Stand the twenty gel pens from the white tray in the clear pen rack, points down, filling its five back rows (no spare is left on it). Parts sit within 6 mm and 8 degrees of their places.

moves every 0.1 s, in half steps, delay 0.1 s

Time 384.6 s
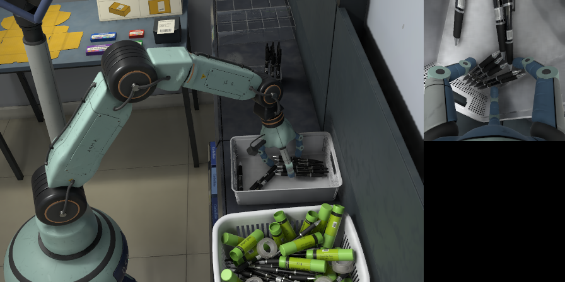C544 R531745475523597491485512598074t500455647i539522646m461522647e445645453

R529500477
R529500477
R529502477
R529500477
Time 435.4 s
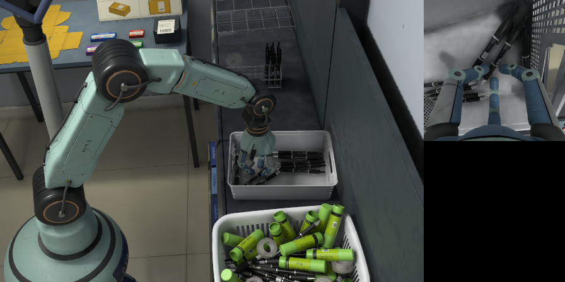C544 R511748474500600500432500574022t500481647i516509646m484509647e441641449

hold
hold
Rt500505500i497498500m504497500
hold
Rt500505500i496498500m504497500
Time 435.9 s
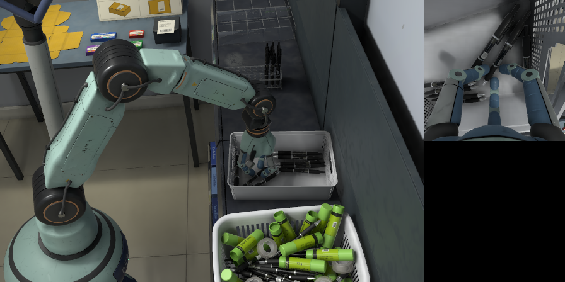C544 R511748474500600500432500574017t500483647i515508646m486508647e441641449

Rt500500499i496498500m505497500
Rt500499500m505497500
R498504500i496498500
Ri496498500m505497500
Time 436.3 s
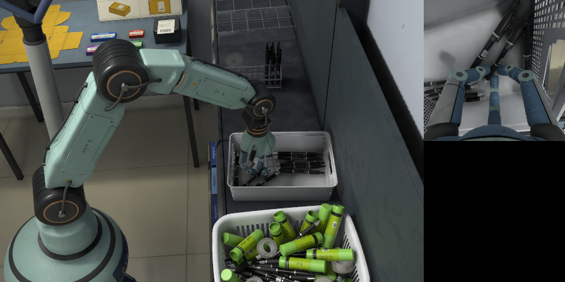C544 R511748474500600500432500574012t500482647i511507646m490506647e441641449

Ri496498500m505497499
Ri496497500m505497499
R500504498500500500500i496497500m505497499
Ri496497500
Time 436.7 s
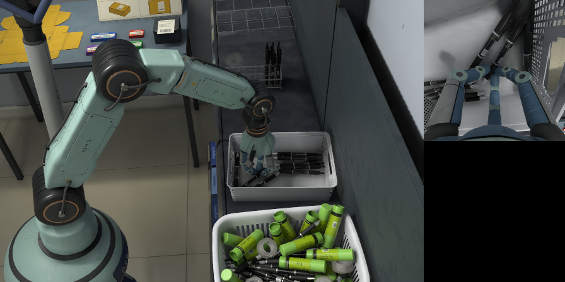C544 R511748474500600500432500574008t500482647i508505647m493505647e440641449

Rt500504498i497498498m503497498
Rt500508497i493496495m507495495
Rt500510495i490494493m510494493
Rt500510496i491494494
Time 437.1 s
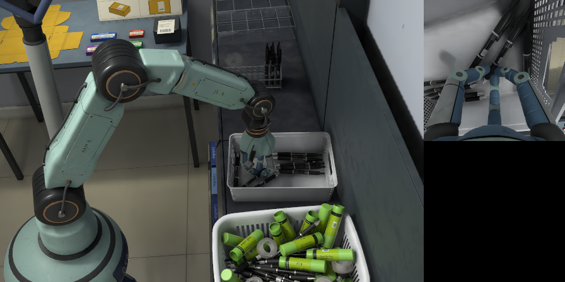C544 R511748474500600500432500574005t500483647i506504646m494504647e440641449

hold
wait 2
R500500502
R500492502
R500472500
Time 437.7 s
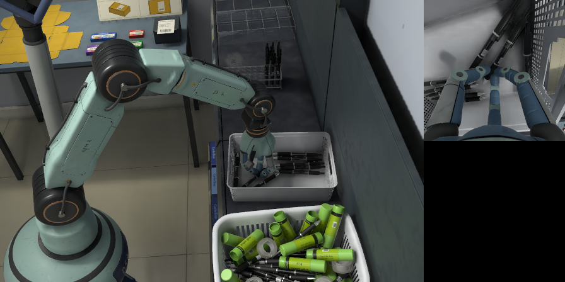C544 R511748474500600500432500574005t500483647i506504646m494504646e440641449

R502446500
R500426500i491497495m509496495
R500412500
R500420500t500501502i497501501m502501501
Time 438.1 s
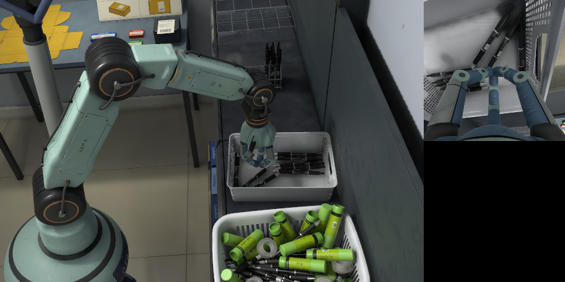C544 R511735474500600500432500574000t500489645i506501645m495501645e435637447

R500442500
R500466500t500502502
Rt500505500
R500498500t500506500m503499499
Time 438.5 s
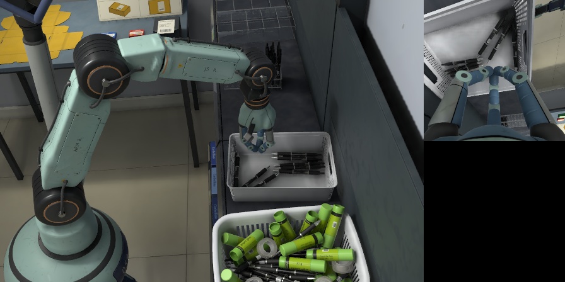C544 R511724474500600500432500573001t500490647i507503648m493503648e432636446

Rt500502499i496499498m504498498
Rt500504497i492496496m508496496
R500500500t500505497
R502496496t500502498i496498497m505498497
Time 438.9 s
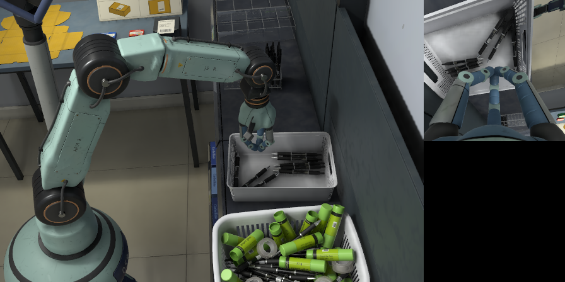C544 R511724474500600500432500573000t500491647i506503648m494503648e433636446

R503492490500502500500t500495500i504503499m496503499
R506488485t500488500i511507499m489507499
R506486481500502500500t500488500i512508499m488508499
R506486483500502500500t500491500i510506500m490506500
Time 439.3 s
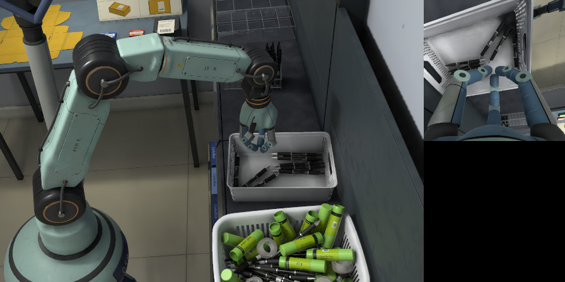C544 R512721471500600500433500574016t500482647i513508646m487508646e432636445

R505486487500502500500
R503490490
hold
hold
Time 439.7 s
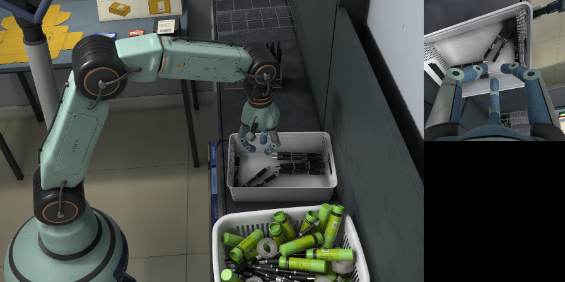C544 R512719469500600500434500575027t500478647i519511646m481511647e432635445

R498516496500502500500t500502500i498499500m502499500
R497534492500506500500t500503499i497498499m503498499
R494558483500510500500t500506498i493496497m508495497
R490578479498512500500t500502499i498499499m502498499
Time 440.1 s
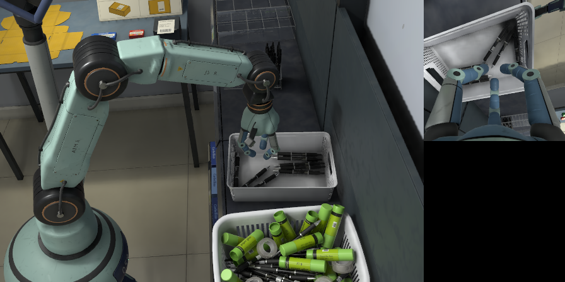C544 R512727467500600500437500578021t500481646i516509646m484509646e433636444

R490586479498512500500t500504499i495497498m505497498
R492580483500510500500t500498502i503501502m497502502
R491564489
R493546493500498498500t500497501
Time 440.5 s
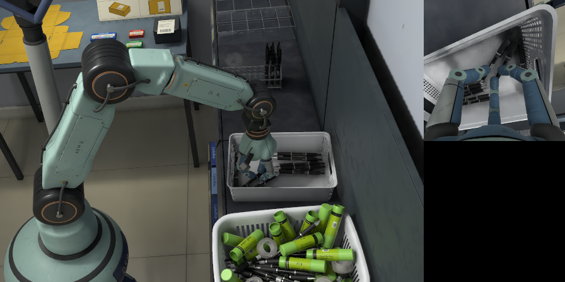C544 R510743463499600500442500582019t500482647i515509646m485509646e437638444

R488530495500490498500t500499500
R485516494500484500500
R488508495500488500500i500501500
R494506495500492500500
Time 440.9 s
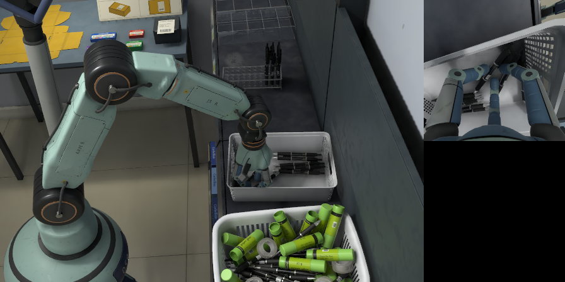C544 R507748462500600500436500577022t500481647i517509646m484510647e437638444

R496504498
hold
hold
hold
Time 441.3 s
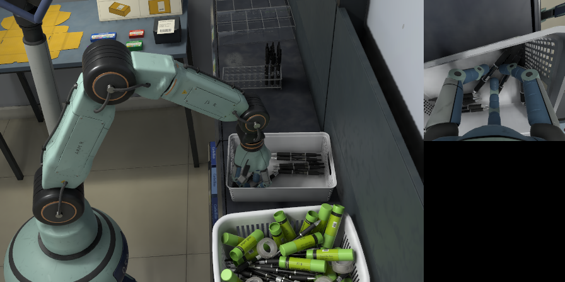C544 R507748462500600500434500576022t500481647i516509646m484509646e436638444

Rt500505500i496498500m504498500
hold
Rt500505500m504498500
Rt500499500i496497500m504498500
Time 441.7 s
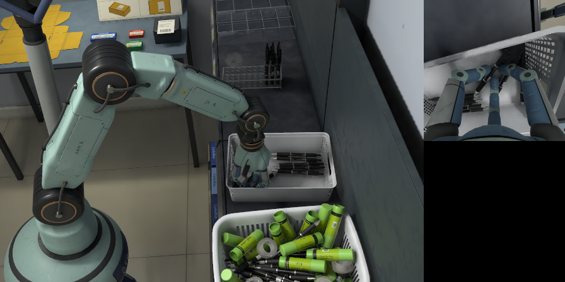C544 R507748462500600500434500576015t500484647i514509647m487508647e436638444

Ri496497500m504497500
Ri496497500m499500500
Ri496497500m499501500
Ri495497500m498501500
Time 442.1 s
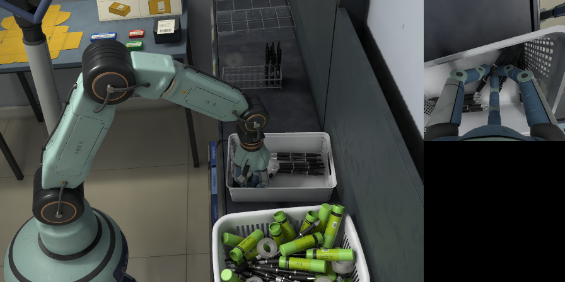C544 R507748462500600500434500576013t500482647i510506647m488507647e436638444

hold
Ri495497500
Rt500502499i499498499m502499499
Rt500506498i495496497m506497497
Rt500509496i492494494m510494495
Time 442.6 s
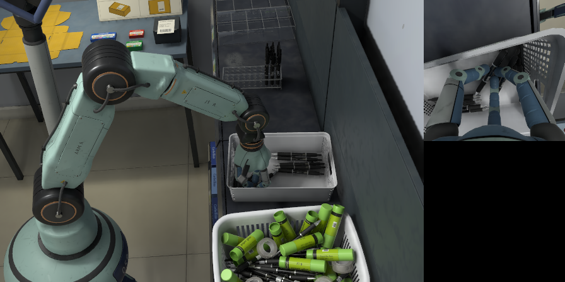C544 R507748462500600500434500576011t500482647i506505647m488507646e436638444

Rt500509496
Ri492493495
Rt500508497
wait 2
R500498500
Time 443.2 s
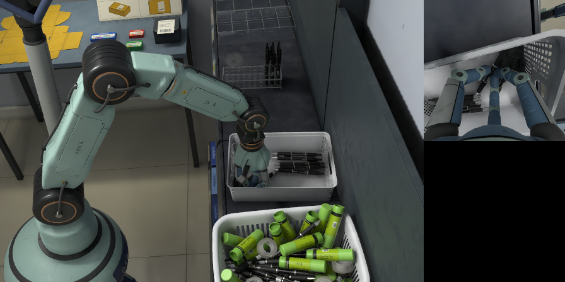C544 R507748462500600500434500576005t500484646i504505646m492505645e436638444

R500492500
R502474500
R502448500
R502424500t500504498i495495496m504498498
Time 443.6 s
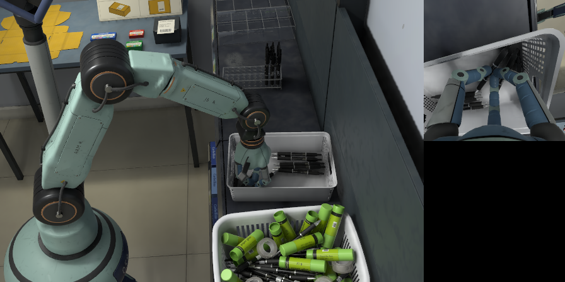C544 R507742462500600500435500576000t500489644i504502645m492503644e434636443

R500412500t500502499i494497496m506499498
R500420502t500500502i500500501m501502502
R500442502
R500466500t500501502i499500501m502501502
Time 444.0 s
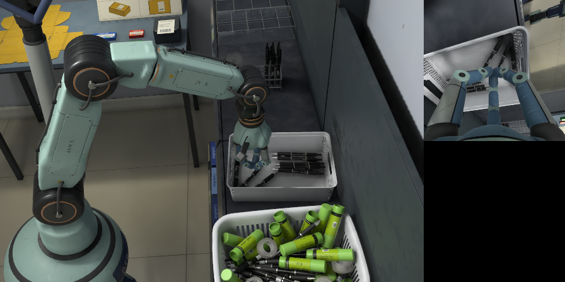C544 R507726462500600500434500576002t500488646i505503647m491504646e428633442

Rt500504500m504499500
Rt500505500m505498500
Rt500505500
Rt500506500
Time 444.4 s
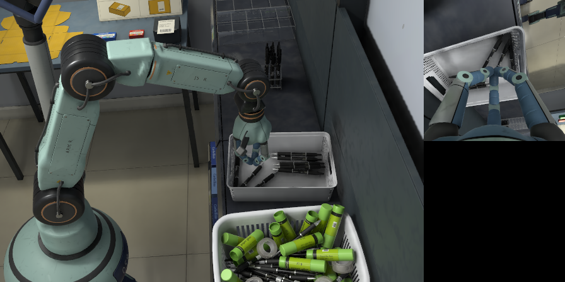C544 R507724462500600500434500575000t500491647i506503648m493504648e427633442

R500500500t500504498i494496497m506497497
R504496504t500501498i496497497m504498497
R511492513500502500500t500494498i503501498m497502498
R518488520500504500500t500488499i511506499m490506499
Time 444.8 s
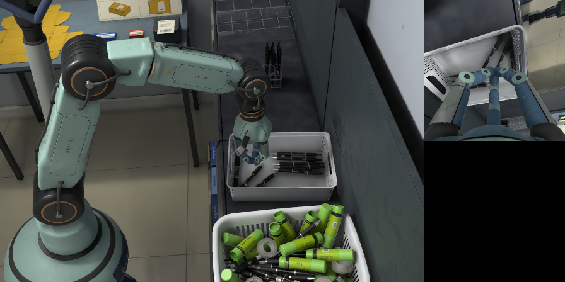C544 R508723463500600500435500576001t500490647i506503647m493504647e428633442

R522486524500504500500t500488500i513508500m488507500
R520486524500504500500m490506500
R516486520500504500500i506504500
R511490513
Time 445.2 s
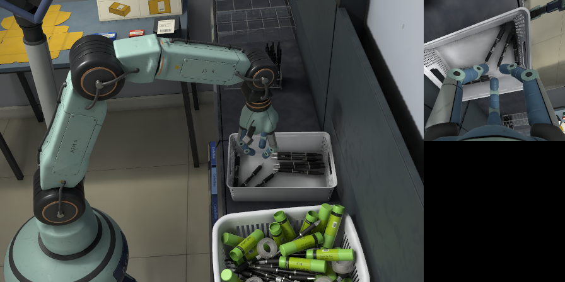C544 R512720468500600500437500578026t500479647i518511647m482510647e432635444

hold
hold
R500502500t500502500i499499500m501500500
R498512504500496500500t500503499i497498499m503499499
R493526509500492500500t500506497i493496497m507496497
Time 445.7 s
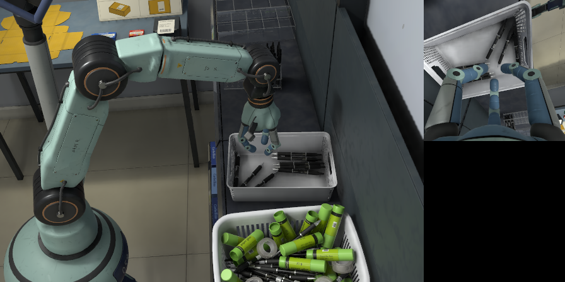C544 R513720469500600500437500578026t500479647i519511646m481511646e432636445

R484548514500484500500t500502499i498499499m502499499
R480568518500478500500t500504499i496498499m504498499
R478576520500476500500t500505498i494497497m506497497
R480578520500478500500t500497501i503502501m497502501
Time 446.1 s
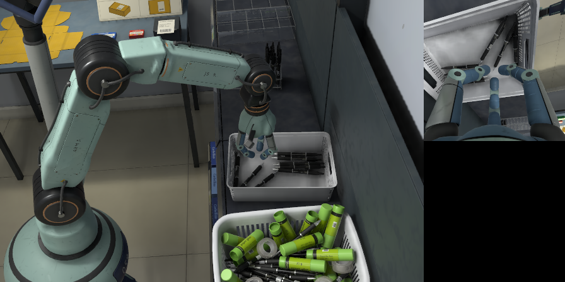C544 R509731472500600500428500569017t500484645i514508645m485509645e434637447

R484568514500484500500t500496502i504502502m497502502
R491554507500492500500
R496540504
R498526500
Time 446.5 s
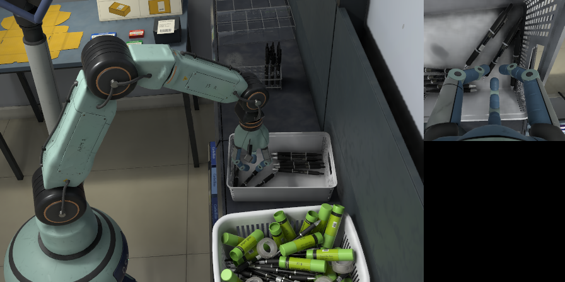C544 R507745474500600499421500561022t500481647i516510646m484510646e437639449

R500516500
R500508500
hold
hold
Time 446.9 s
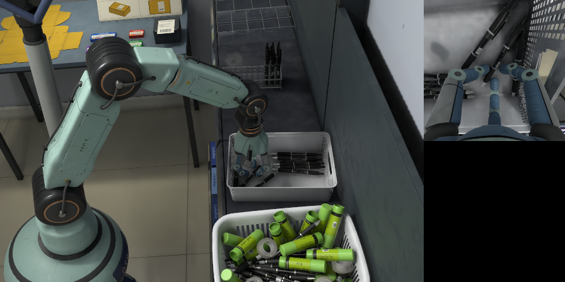C544 R507748475500600500421500562022t500481647i517510646m484510646e438639449

Rt500505500i496498500m503497500
hold
Rt500505500m504498500
Rt500500499i496498500m504498500
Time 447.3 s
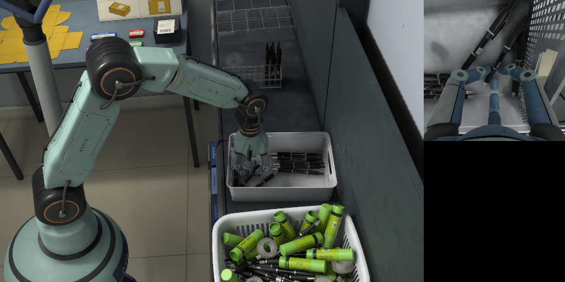C544 R507748474500600500421500562016t500484647i513508646m486509647e438639449

Rt500500499i496498500m504497500
Ri496497500m504497500
Ri496497500m504497500
Rt500501500i498498500m504497500
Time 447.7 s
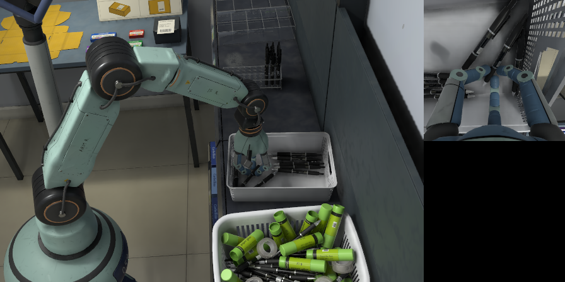C544 R506748475500600500421500562011t500483647i510506647m489507647e438639449

Rt500501500i501500500m505497500
Rm505496500
Rt500501500m505496500
Rt500504498i496497498m503497497
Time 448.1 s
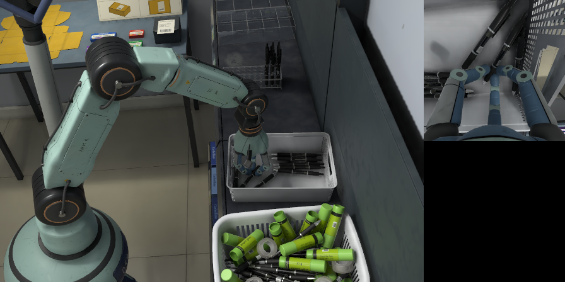C544 R507748475500600500421500562010t500482647i511506647m493505648e438639449

Rt500507497i491495496m506495495
Rt500510496i489493494m509494493
Ri491495495
hold
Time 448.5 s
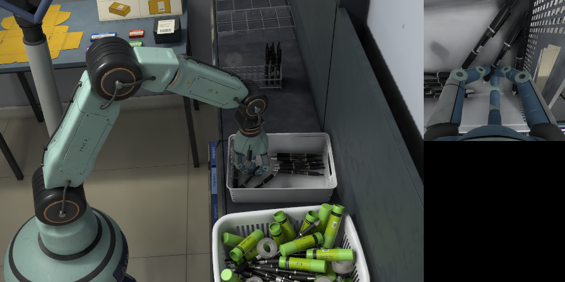C544 R507748474500600500421500562005t500484647i507504645m494505646e438639449

Rm508494495
hold
R500498500
R500492500
R500474500
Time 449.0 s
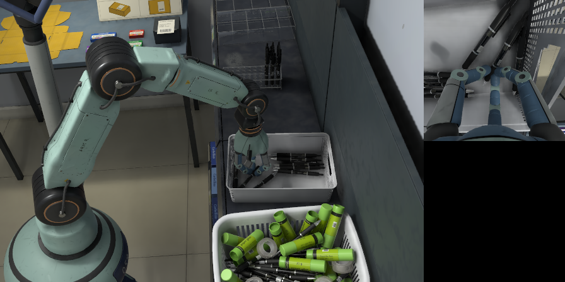C544 R507747474500600500421500562003t500485646i507504645m495505646e437639449

R500448500
R500426500t500502499i493498497m507497496
R500410500t500503499i492497497m508497496
R500420500t500501502i498501502m502500501
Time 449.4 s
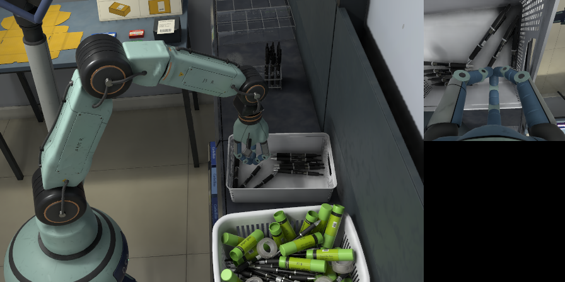C544 R506732474500600500421500562000t500489645i506502645m495502645e432636447

R500440500i497500501
R502468500t500502502i497500501
R502488500t500505500
R500498500t500506500
